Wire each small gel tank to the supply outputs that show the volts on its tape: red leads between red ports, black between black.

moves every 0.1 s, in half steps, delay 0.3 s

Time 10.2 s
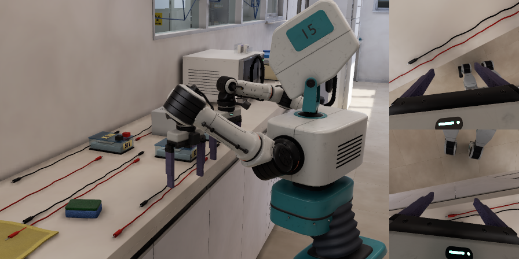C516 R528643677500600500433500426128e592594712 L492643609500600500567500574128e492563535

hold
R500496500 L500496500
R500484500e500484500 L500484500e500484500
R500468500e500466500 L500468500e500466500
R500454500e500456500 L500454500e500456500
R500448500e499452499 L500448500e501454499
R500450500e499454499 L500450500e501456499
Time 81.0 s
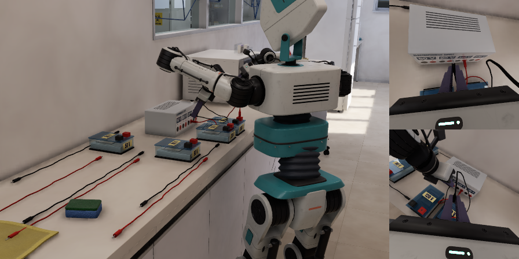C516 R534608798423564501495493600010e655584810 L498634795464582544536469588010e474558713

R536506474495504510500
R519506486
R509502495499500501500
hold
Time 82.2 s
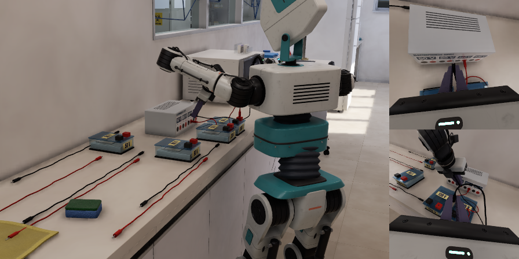C516 R548611785414550501502500600010e677593804 L498634795464582544536469588010e474558713

hold
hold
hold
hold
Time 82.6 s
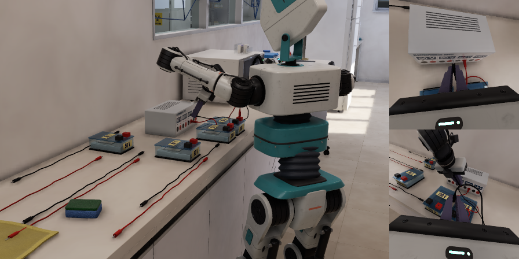C516 R548611785414550501502500600010e677593804 L498634795464582544536469588010e474558713

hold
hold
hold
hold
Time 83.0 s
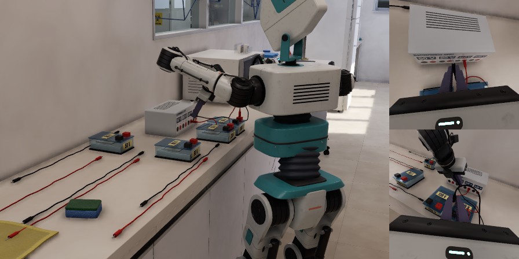C516 R548611785414550501502500600010e677593804 L498634795464582544536469588010e474558713

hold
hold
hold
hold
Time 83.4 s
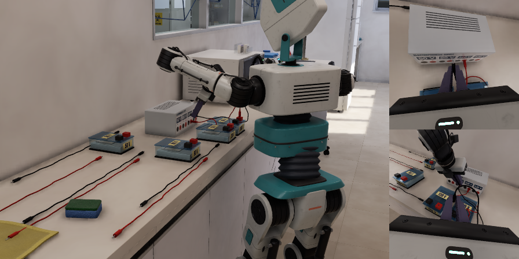C516 R548611785414550501502500600010e677593804 L498634795464582544536469588010e474558713

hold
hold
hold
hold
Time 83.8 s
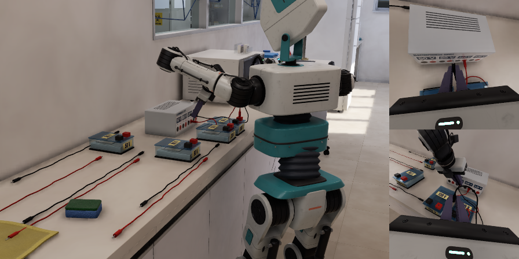C516 R548611785414550501502500600010e677593804 L498634795464582544536469588010e474558713

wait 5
R500520506 L501506504499502499500
R499542511 L504514510499502496500
R499558517 L506522513498502494500
R499566517 L506526516498504494500
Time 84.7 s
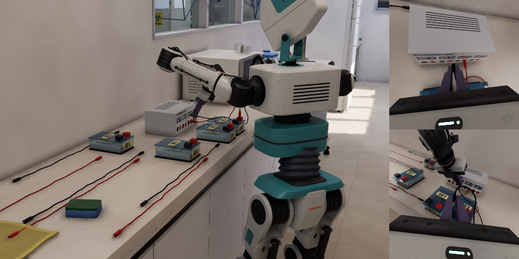C516 R548611786414550501502500600010e677593804 L498634795464583544536469588010e474558713

R499560511501500501500 L506530519498504491500
R501548504e508520491 L507532520496504490500
R501536501e506510495 L509530519496504490500
R503528500 L506526516498502491500
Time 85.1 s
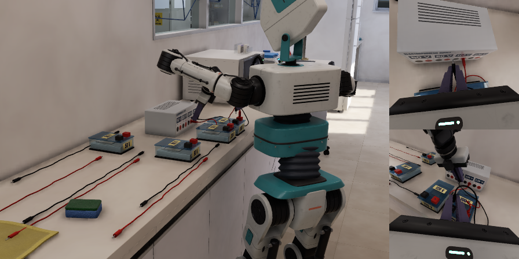C516 R547624789413550501502500600010e679599802 L500639798469585543537469588010e474560715

R503530500500500497500 L498518513499502496500
R504538499499500493500 L492510509500502497500
R507540499 L490506506
R508546501496500490500 L487502506
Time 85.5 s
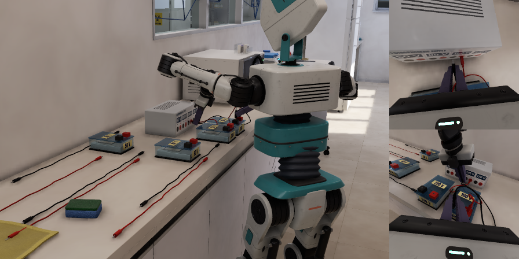C516 R548631789413549502501499600010e680603800 L501645802476588541536469588010e474564717

R506542500 L488500508
R500540500497502487500 L490500506
R500530500497502487500 L491500505
R500520500496502490500
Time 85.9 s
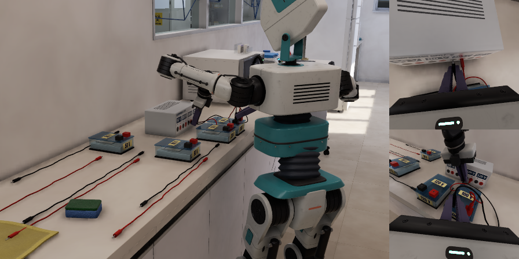C516 R548633789412547501501499600010e681605799 L499646804477588541537468587010e473565717

R500514500
R500508500498500494500
R500506500
hold
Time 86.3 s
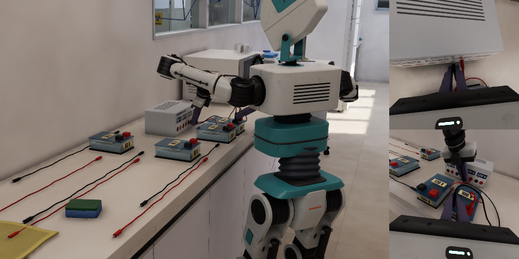C516 R548633789413548502502499600010e681605800 L498646804477588541537469588010e473566717

hold
R500506500500500497510
hold
hold
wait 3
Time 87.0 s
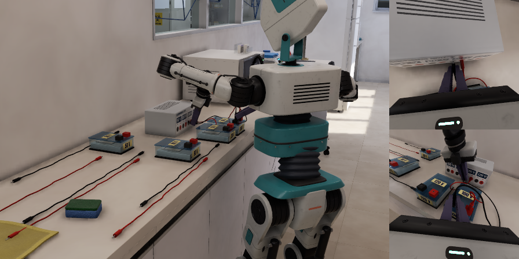C516 R548633789413549502501499600010e680605800 L498646804477588541537469588010e473566717

hold
hold
hold
hold
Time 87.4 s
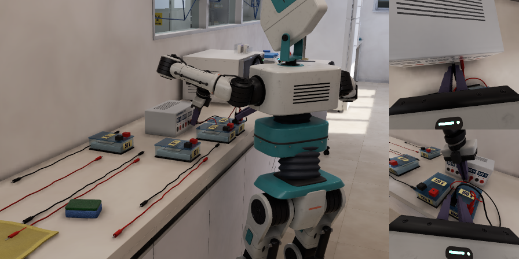C516 R548634789414550501501500600020e680605800 L498646804477588541537469588010e473566717

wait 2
R508494501
R524480500
R531462499
R530446500
R522430504e523454499
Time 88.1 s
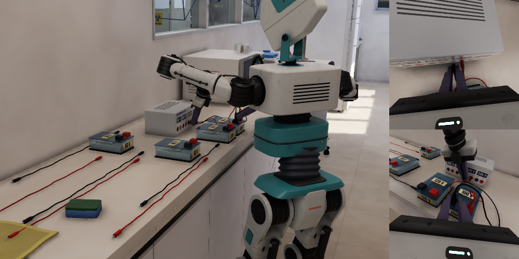C516 R549633789414550501501500600020e681604800 L498646804477588541537469588010e473566717

R512414508e510446505
R495420528500498500500
R475446559500492500500
R461472580499488499500
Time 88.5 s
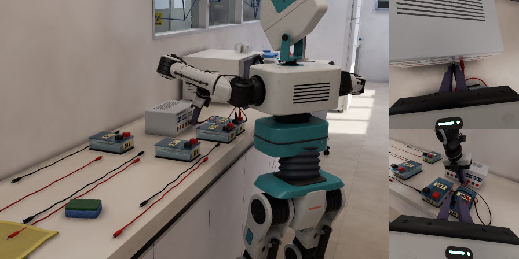C516 R555619789413550502502500600020e687596798 L498646804477588541537469588010e473565717

R455490588499488501500
R449500588500488503500
R445506586500490500500
R436504578500490500500
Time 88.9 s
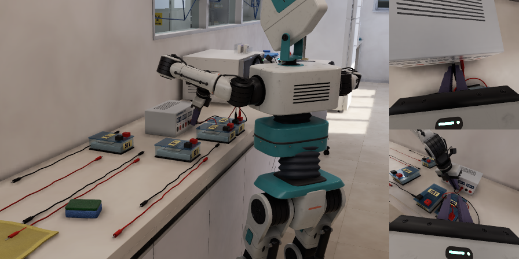C516 R549609803414551496495500600020e682590802 L498646804477588541537469588010e473565717

R424504565501488501500
R412506543503486500500
R403506517503488500500
R398504494501488499500
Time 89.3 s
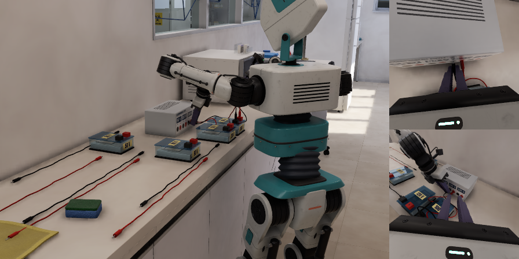C516 R536609821414550487486501599020e666593807 L498646804477588541537469588010e473565717

R399504477501490499500
R400506468501490501500
R400506466501490501500
R404508464503492500500
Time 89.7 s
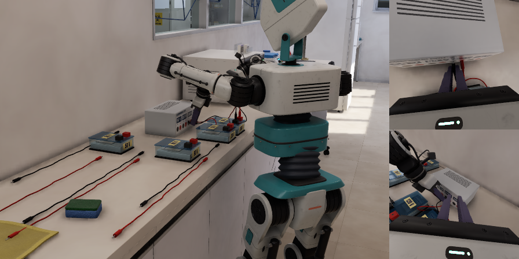C516 R515610823416550478475501597020e642594809 L498646804477588541537469588010e473565717

R410518468501490499500
R435534478501490499500
R469548490501494501500
R494552502
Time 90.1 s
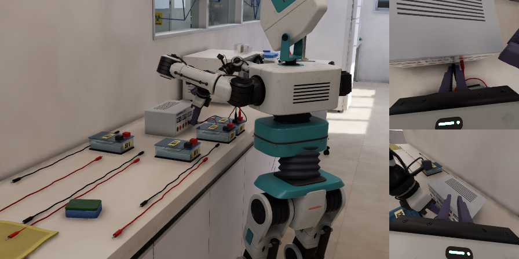C516 R494611815418550471467500594020e618592804 L498646804477588541537469588010e473565717

R501546504500500500500
R500542500 L490500504500500503500
R499540499 L478498509
R501538501 L471496512501498504500
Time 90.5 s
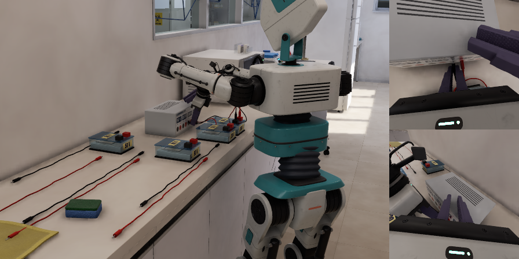C516 R488621813419549467462500593020e607594797 L498646804477588541537469588010e473565717

L465494512
L462496515504496507500e501494499
L465498515e501492499
L477498510504496504500
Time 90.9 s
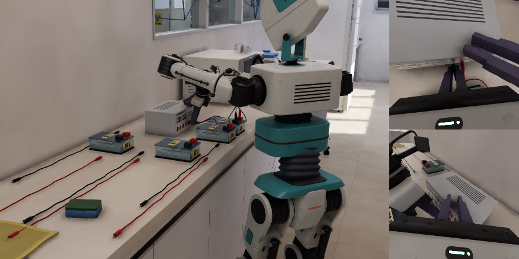C516 R488623812418547467462500593020e606596796 L497646804477589540537470588010e473566717

L483500507503498503500
R500528506 L488500505
R500506506 L494500502501498501500
R501496504 L497500503
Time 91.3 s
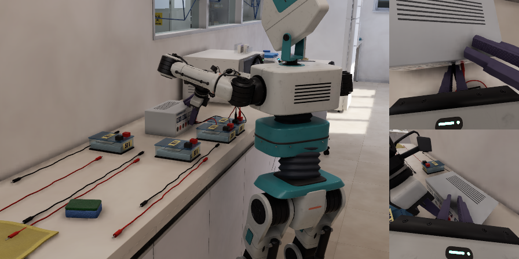C516 R488623812418546467462500593020e607597796 L496646805477588541537469588010e473565716

R501494501
R500494500
hold
hold
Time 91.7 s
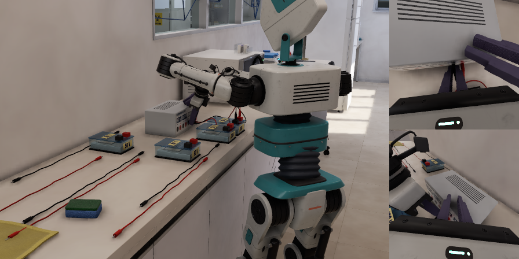C516 R487623812419549467462500593020e606595797 L496646805477588541537469588010e473565716

L499500501500500500510
L499500501500500500507
hold
hold
hold
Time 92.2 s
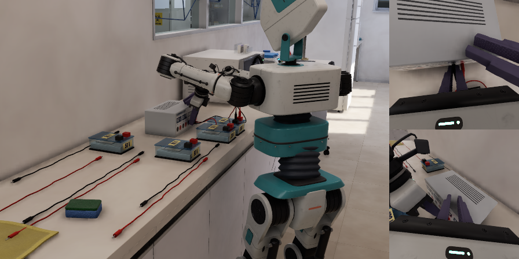C516 R488623813420550467462500593020e606595797 L496646805477588541537469588010e473565716

hold
hold
hold
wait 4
L502492496
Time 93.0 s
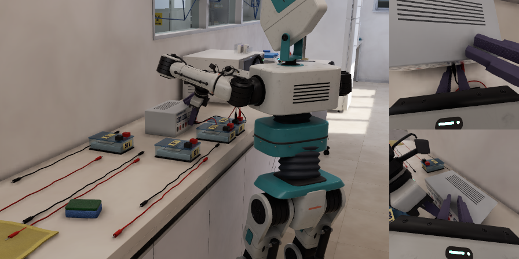C516 R488623813420550467462500593020e606595797 L496646805477588541537469588017e473565716

L505474488
L507454478500502503500
L506438468498508504500
L502424460498514507500e491464454
R500500500 L496416456497520508500e491462444
L483418454496524511511e487474434
